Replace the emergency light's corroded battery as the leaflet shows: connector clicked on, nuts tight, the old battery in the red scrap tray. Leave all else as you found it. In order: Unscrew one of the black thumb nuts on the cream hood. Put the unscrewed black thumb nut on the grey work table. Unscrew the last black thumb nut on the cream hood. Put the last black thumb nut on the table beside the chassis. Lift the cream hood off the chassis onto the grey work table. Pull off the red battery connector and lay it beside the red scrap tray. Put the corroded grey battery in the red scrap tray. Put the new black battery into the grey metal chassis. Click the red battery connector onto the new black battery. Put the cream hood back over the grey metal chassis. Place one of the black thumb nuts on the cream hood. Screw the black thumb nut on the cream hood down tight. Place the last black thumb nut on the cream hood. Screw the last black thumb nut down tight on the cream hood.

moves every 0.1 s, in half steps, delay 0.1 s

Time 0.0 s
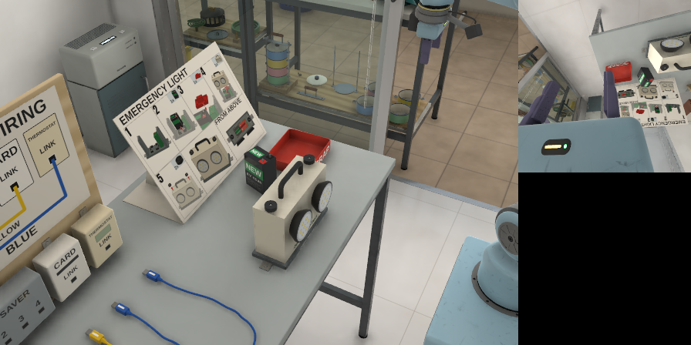C540 R583647510501600500449501414072e621595438

hold
R492504497500504500500
R479512495500508502500
R458526489500520502500
R437538482500538500462
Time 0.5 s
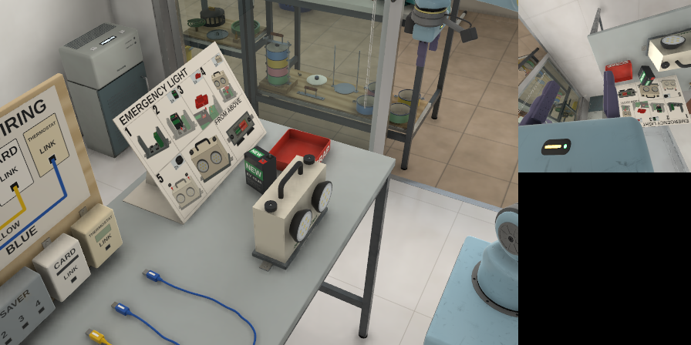C540 R580649509500600500445500416072e621595438

R431542479498554500500
R437538480498564500500
R443534483500570500500
R448530485500576500500
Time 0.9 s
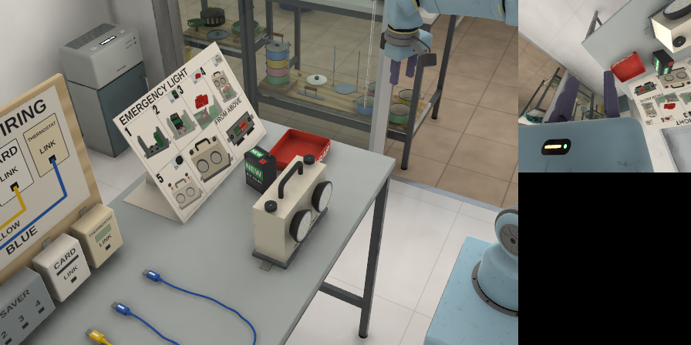C540 R568656505500600500420500441039e617596442

R454528486500580500500
R458526489500582500500
R460524489498582500500
R462524489498584500500
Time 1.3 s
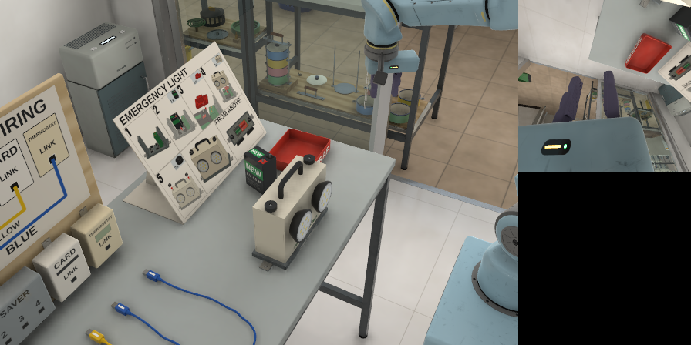C540 R556663502501600500400501503034e613597446

R462524489500584500500
R460524487500584500500
R458524487498584500500
R458524487498582500500
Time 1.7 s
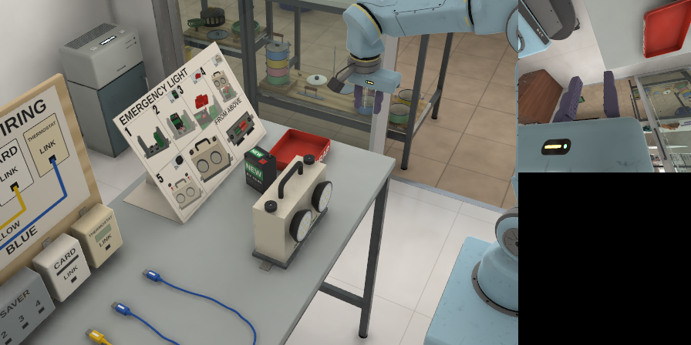C540 R548669499501600500421501561034e608598449

R456526488500582500500
R450532486500580500500
R443536483500580500500
R437540480500574500500
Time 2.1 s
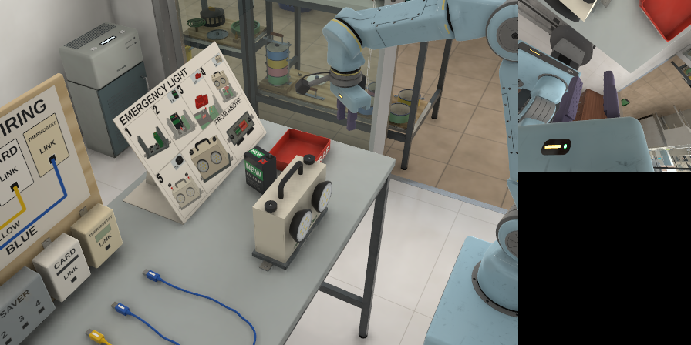C540 R537675497501600500470500595034e601600452

R428542477500562502500e448520521
R435540482500544502500
R454530488500526500500
R473516492500512500500
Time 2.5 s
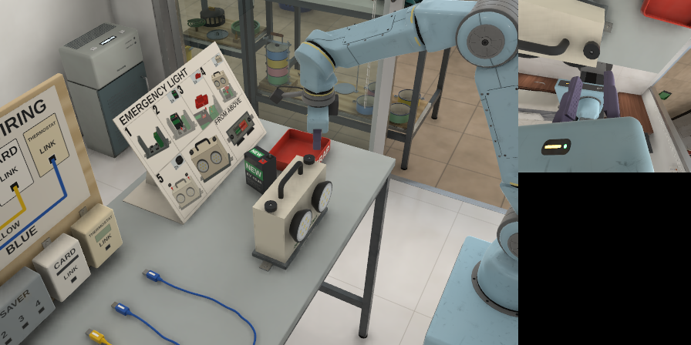C540 R524683493500600500511500599034e591604455

hold
R498500500
hold
hold
R500512502
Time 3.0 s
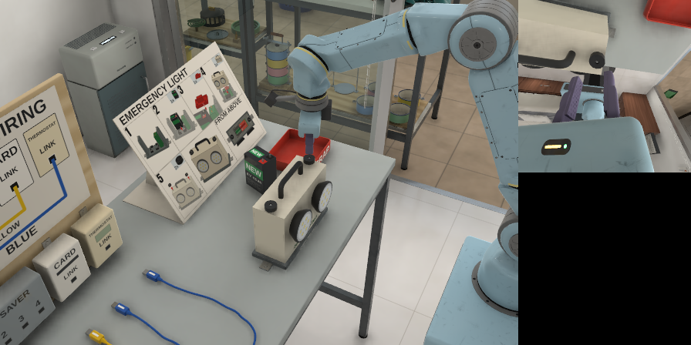C540 R521685492500600500514500599034e588605456

R500526502
R498540502
R498546502
R500540502
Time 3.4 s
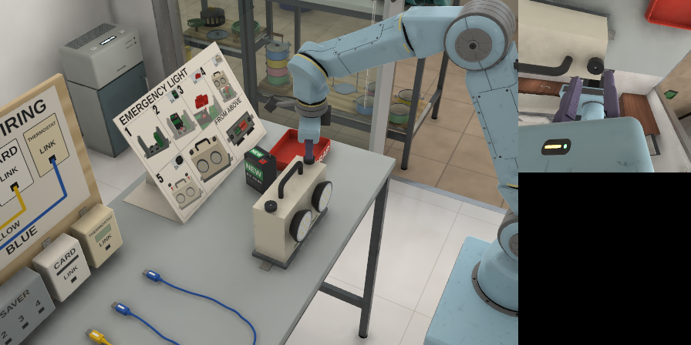C540 R521688492500600500514500599034e586606457

R502528500
R499514496
R497504494500500502479
R499500496
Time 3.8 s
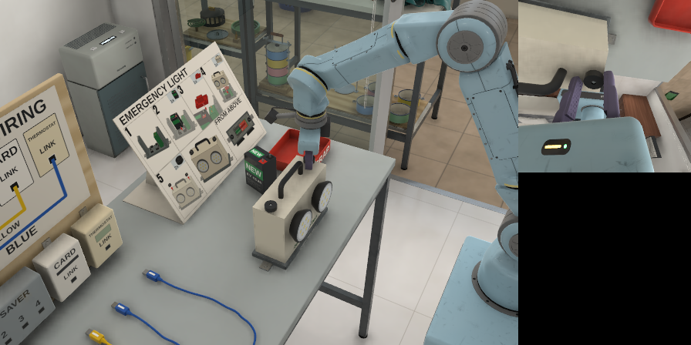C540 R521696492500600500514500599034e584607458

R502498498500500500500
hold
hold
hold
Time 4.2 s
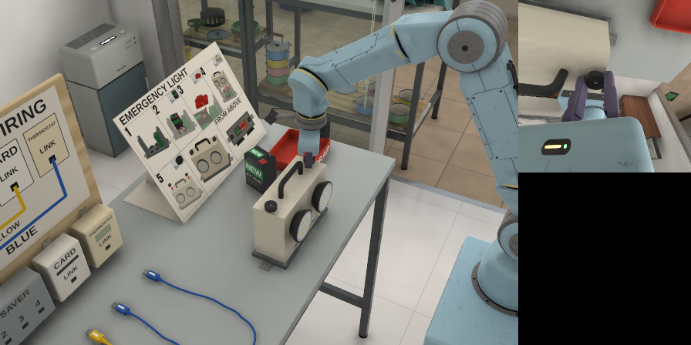C540 R521696492500600500514500599024e584607458

R500498500500496500500
R498498498500472500500
R496498499500444500500
R494498497500424500500
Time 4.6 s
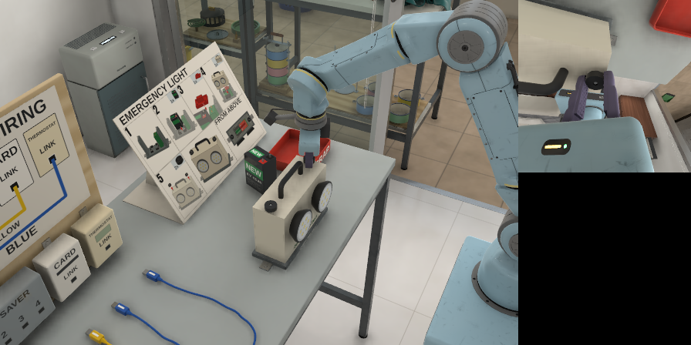C540 R521696492500600500505500600024e584607459

R492498497500416500500
R493498495500410500500
R493498493500412500500e507504521
R495498493500420500500
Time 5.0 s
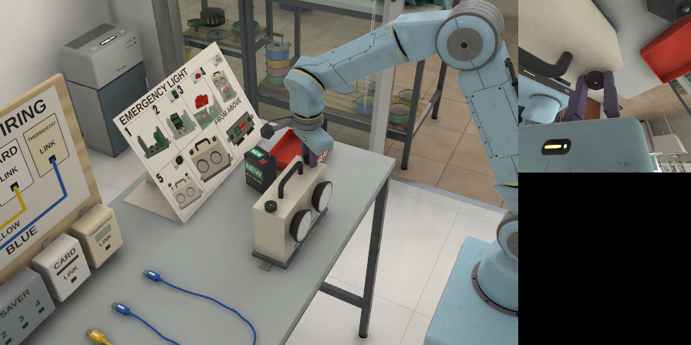C540 R519696492500600500447500585024e584608462

R497498492500432502512
R499498494500460502500
hold
R502500498
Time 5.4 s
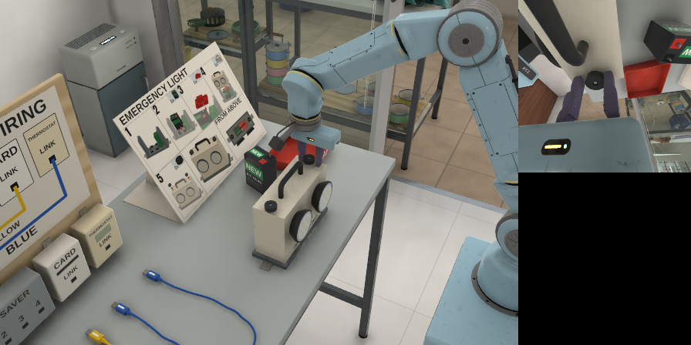C540 R518696491500600500414500551036e586609465

hold
R500500500500500498500
R498500500
hold
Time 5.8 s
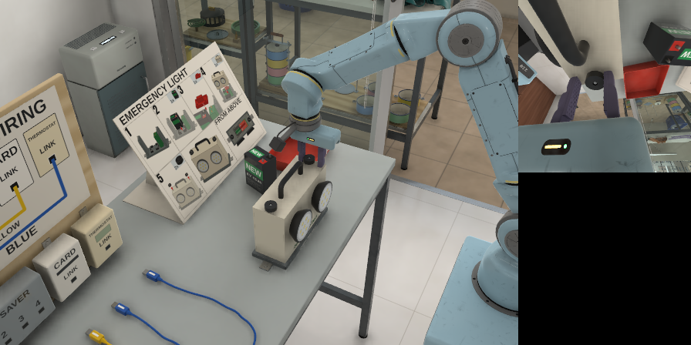C540 R518696491500600500413500550036e585609465

hold
hold
R497500490
R494498483
R495498478
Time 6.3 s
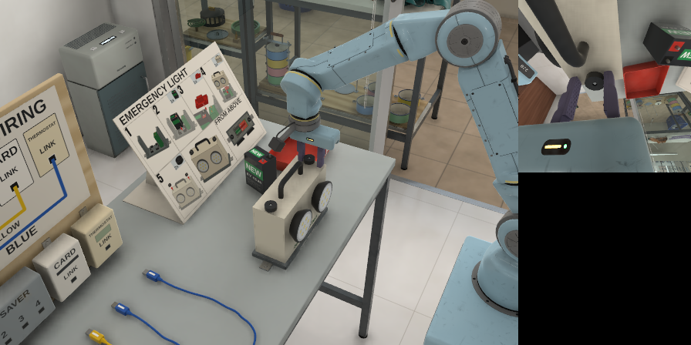C540 R517696490500600500413500550036e585609465

R503498475
R511498478
R520498483500502500500
R523500491
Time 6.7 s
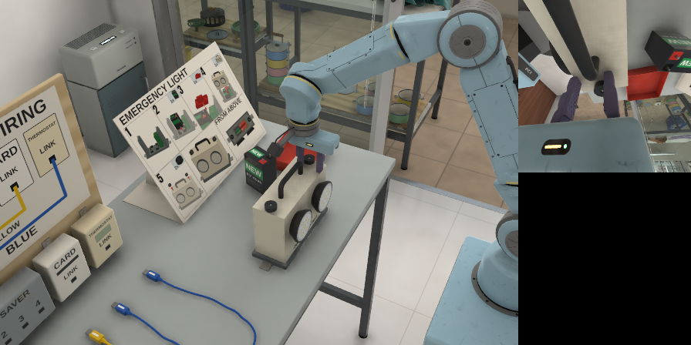C540 R517696485500600500413500550036e585608463

R526500495
R526500501
R525500509
R520500517
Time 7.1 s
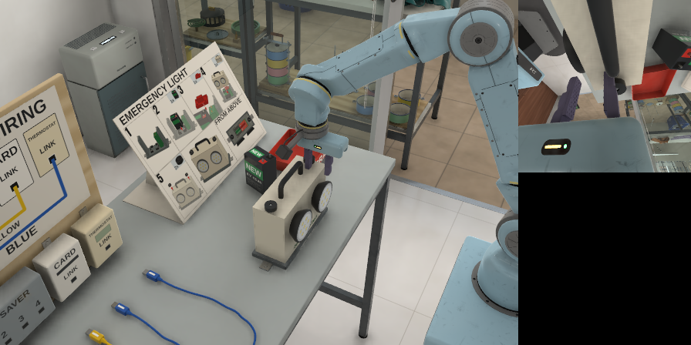C540 R521696483500600500414500550036e589606460

R515500524
R512500527
R508500527
R502500530
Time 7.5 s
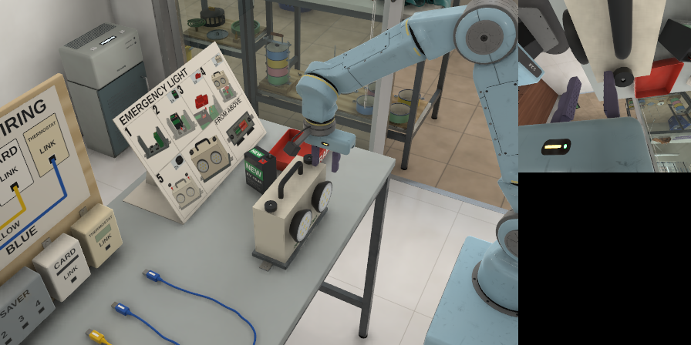C540 R525696486500600499414501550036e591605461

R493500527
R485500524
R478500519
R478500513
